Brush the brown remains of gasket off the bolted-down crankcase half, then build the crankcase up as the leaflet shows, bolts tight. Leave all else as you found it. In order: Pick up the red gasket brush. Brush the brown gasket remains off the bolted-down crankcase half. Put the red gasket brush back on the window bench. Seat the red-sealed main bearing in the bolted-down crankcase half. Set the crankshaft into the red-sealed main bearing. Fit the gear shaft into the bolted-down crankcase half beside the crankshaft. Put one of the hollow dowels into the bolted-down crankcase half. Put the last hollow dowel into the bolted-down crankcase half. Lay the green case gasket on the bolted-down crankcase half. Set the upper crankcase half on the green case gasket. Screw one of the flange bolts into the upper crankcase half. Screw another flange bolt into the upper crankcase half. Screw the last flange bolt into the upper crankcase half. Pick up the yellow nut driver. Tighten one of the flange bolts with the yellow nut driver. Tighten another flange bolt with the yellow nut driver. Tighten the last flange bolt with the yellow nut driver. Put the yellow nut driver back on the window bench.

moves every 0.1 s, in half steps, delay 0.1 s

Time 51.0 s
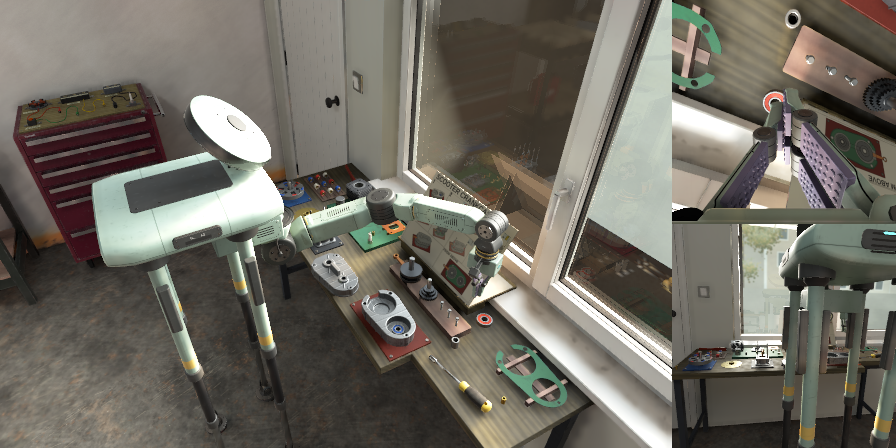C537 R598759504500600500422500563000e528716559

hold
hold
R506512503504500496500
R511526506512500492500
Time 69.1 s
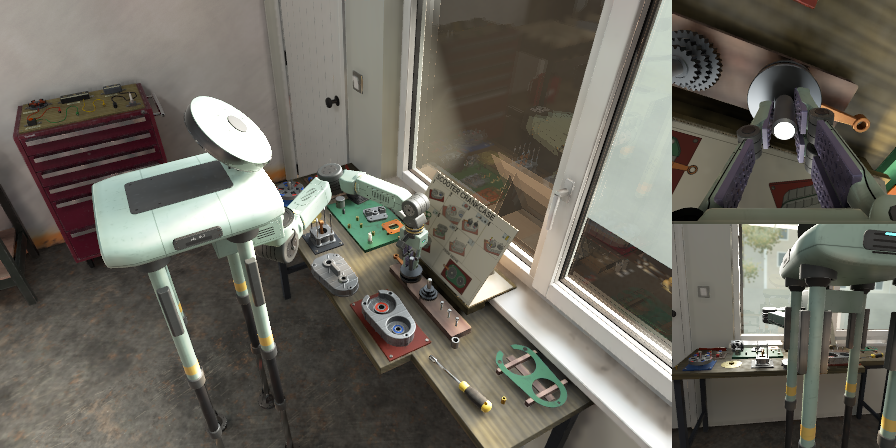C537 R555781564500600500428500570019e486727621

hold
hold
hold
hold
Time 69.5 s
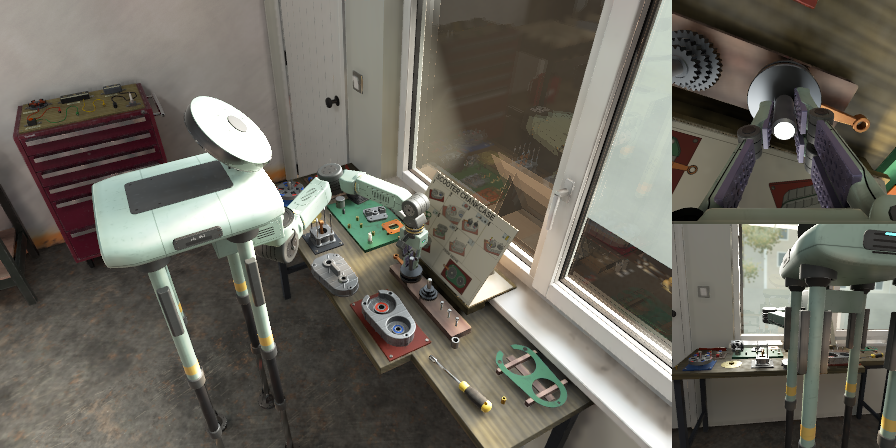C537 R555781564500600500428500569018e486727621

hold
hold
R500484500
R499464499
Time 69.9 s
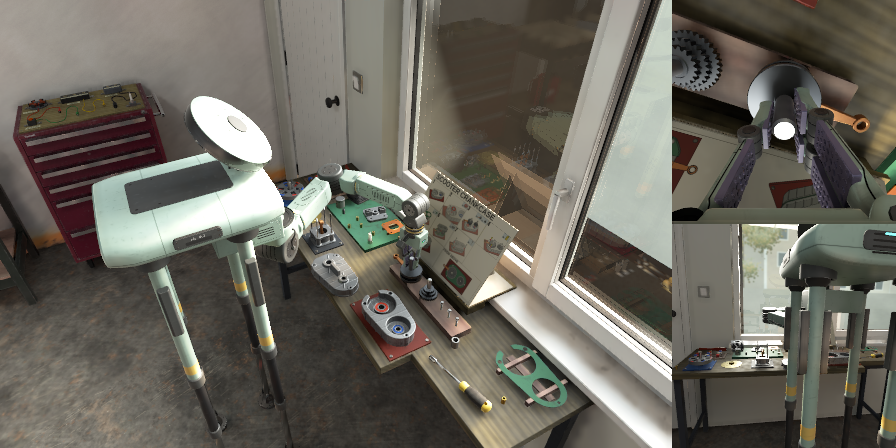C537 R555781564500600500428500569018e486727621

R496438493
R489416483
R471428459
R451452434
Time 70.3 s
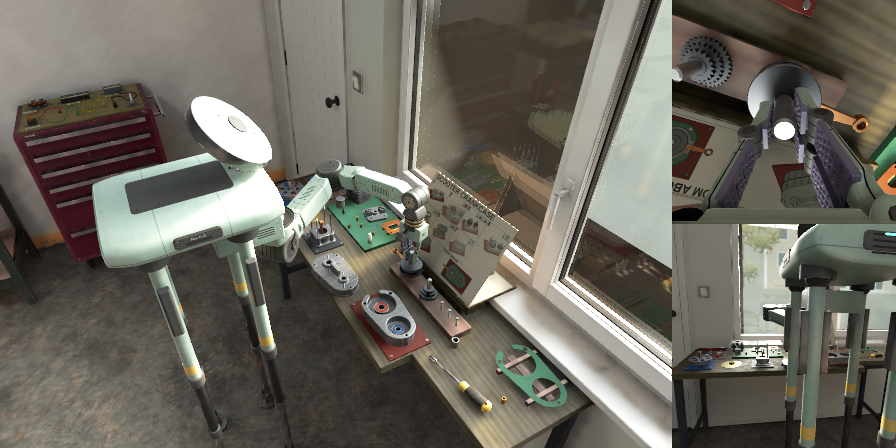C537 R554770562500600500428500570018e486721620

R437476417e518488487
R432488408500498500500e523486481
R435494411
R441494421
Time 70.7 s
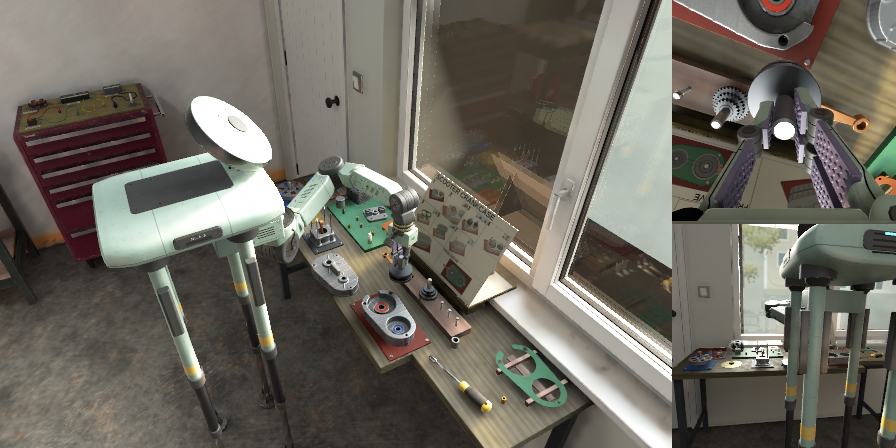C537 R542765545501600500428501569018e489717617

R456494440
R473494462
R487492482
hold
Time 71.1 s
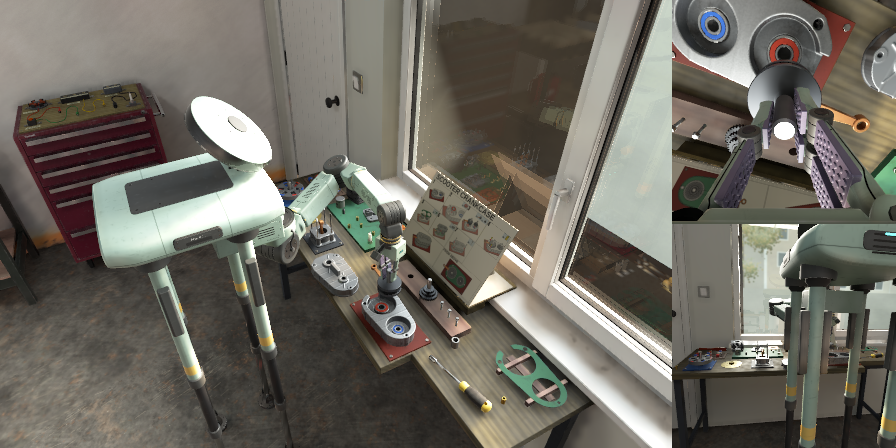C537 R532765532501600500428500569018e494714613

hold
hold
R492502491501500501500
R482510481
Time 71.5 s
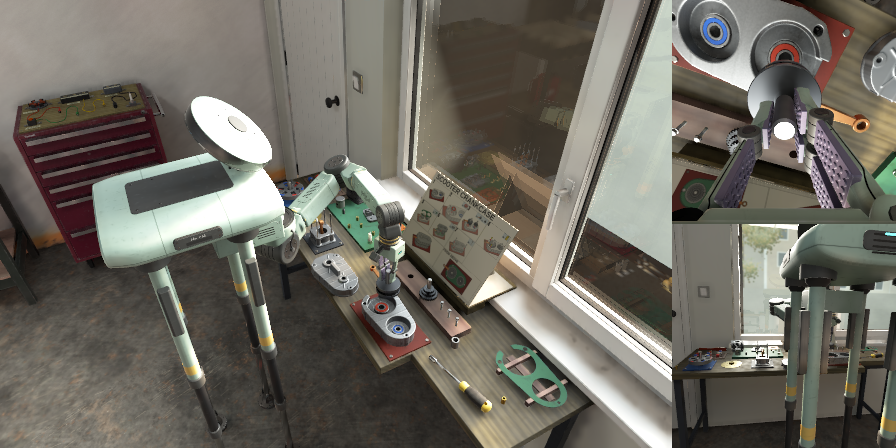C537 R531765531500600500428501569018e494714613

R476518473
R474522475
R481526482
R493528493
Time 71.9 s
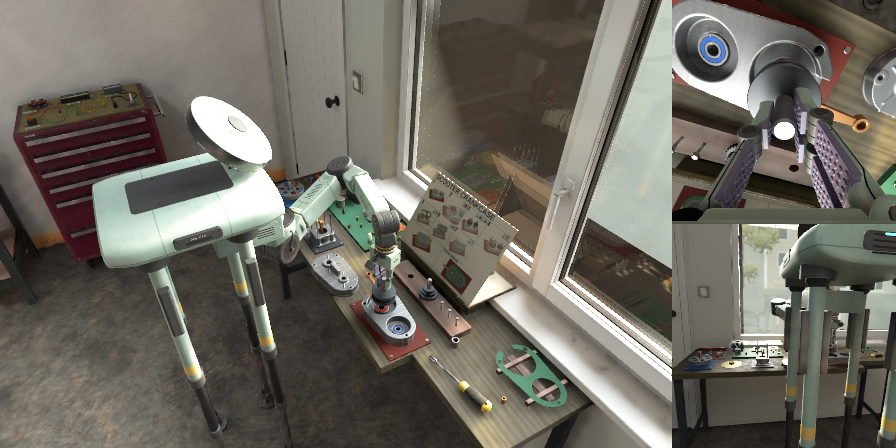C537 R527770526500600500428500569018e497714611

R499520499
R500508500
R499504501
R499504501
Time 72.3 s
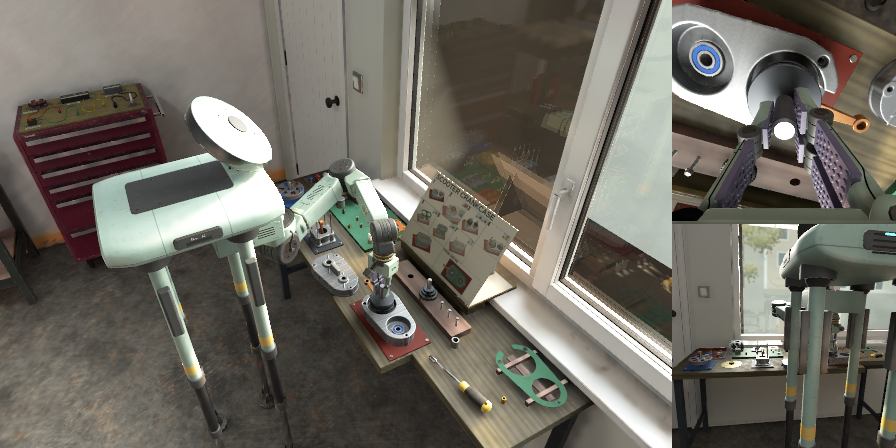C537 R526776525500600500428500569018e498717611

hold
R500502500
hold
hold
R500506500
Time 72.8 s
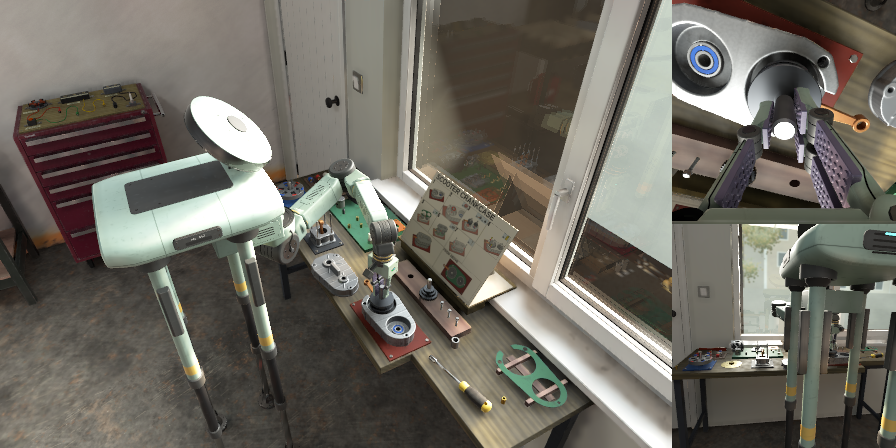C537 R526776525500600500428500569018e498717611

R500512500
R500516500
R500520500
R500522500
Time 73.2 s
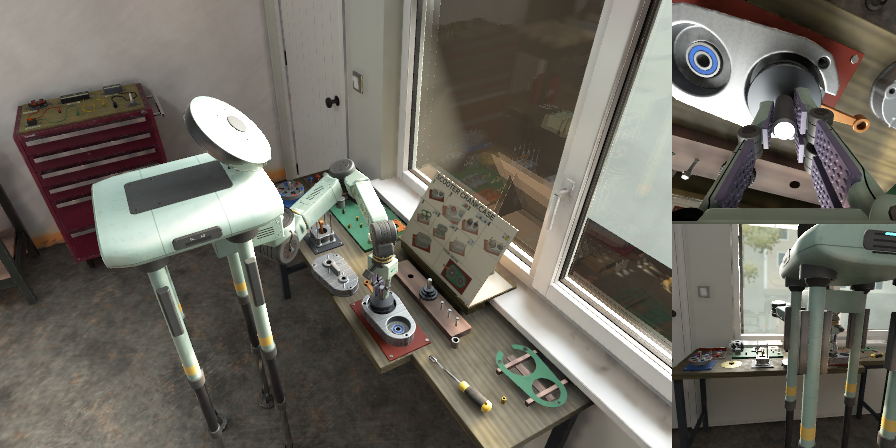C537 R526777525500600500428500569018e498717611

R500524500
R500524500
hold
hold
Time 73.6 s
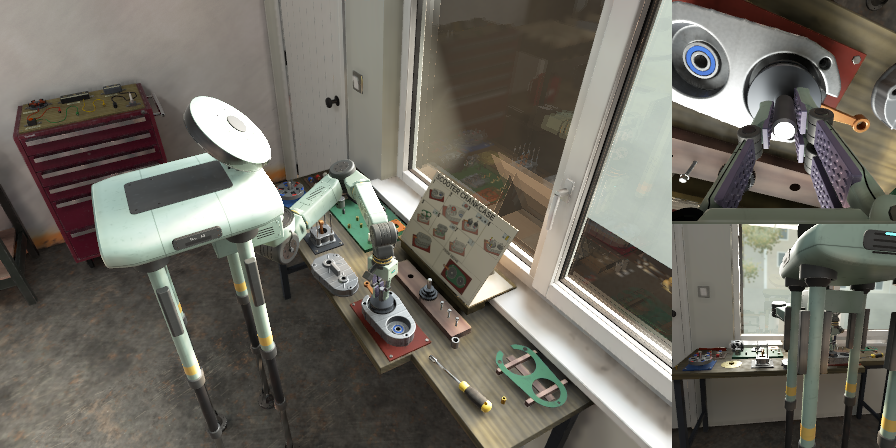C537 R526779525500600500427500569018e498718611

hold
R500510500
R500504500
R500496500
R500490500
hold
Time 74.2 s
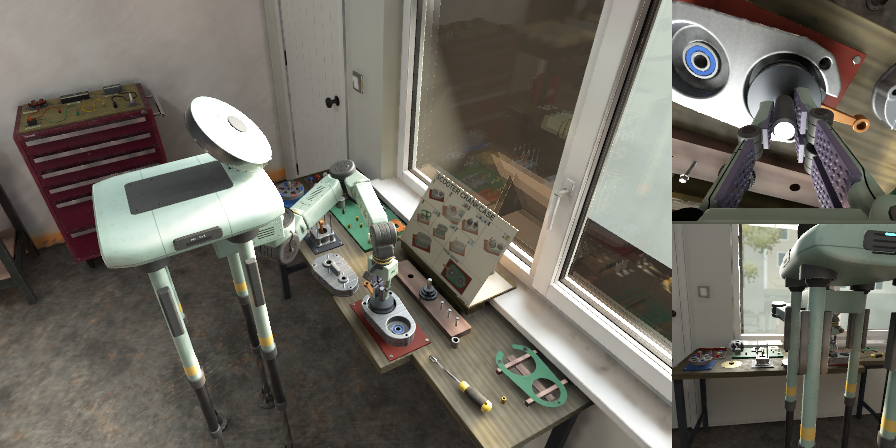C537 R526779525500600500427500569018e498718611

hold
R500492500
R500500500500500500514
hold
hold
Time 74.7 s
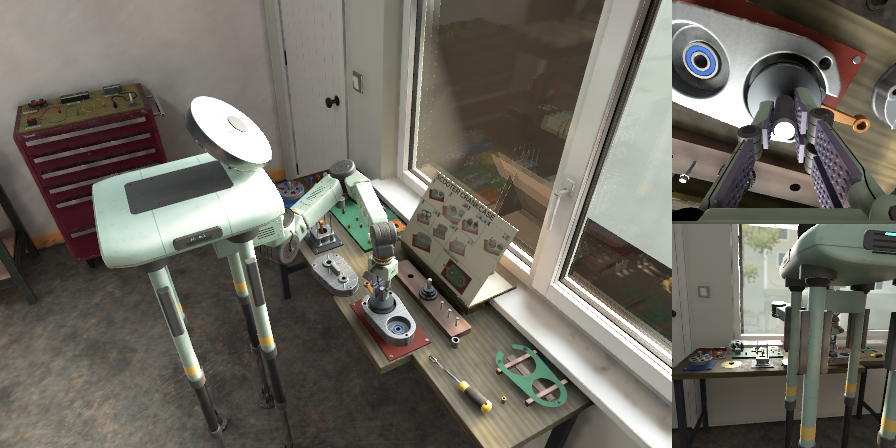C537 R526779525500600500428500569021e498718611

R500502500
hold
hold
R500498500
R500486500
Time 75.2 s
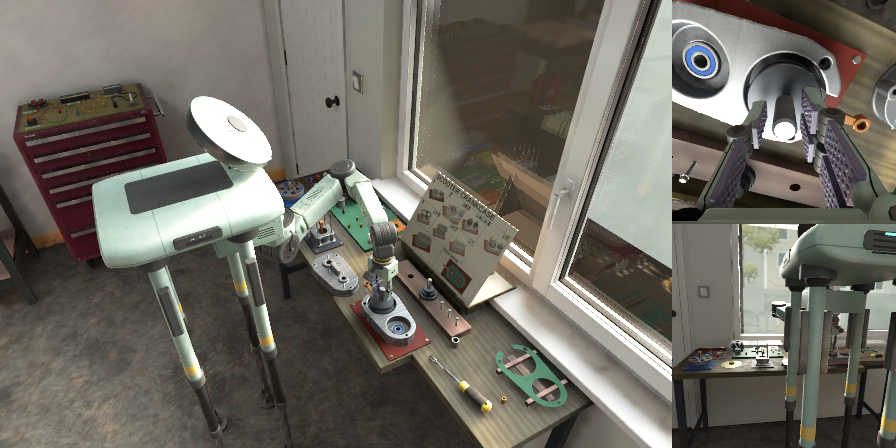C537 R526779525500600500428500569032e498718611

R500468500
R500448500
R504436502
R528444510
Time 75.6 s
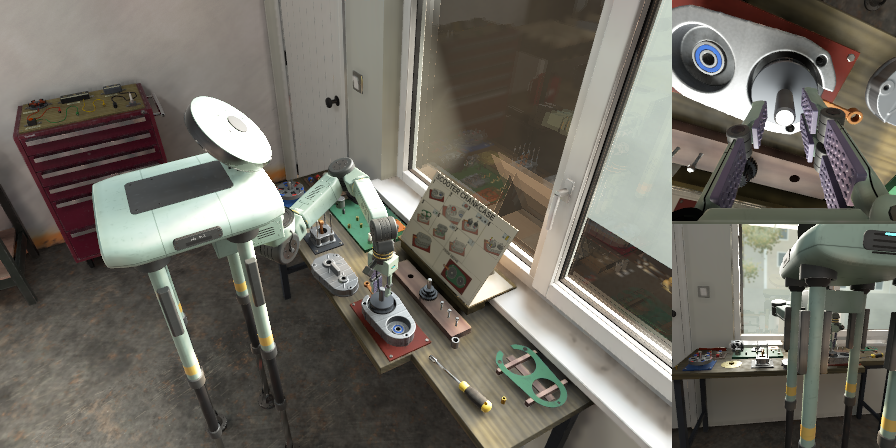C537 R526772525500600500428500569032e497715611

R556464519500500500503
R586486529
R602502534
R610508537500502500500
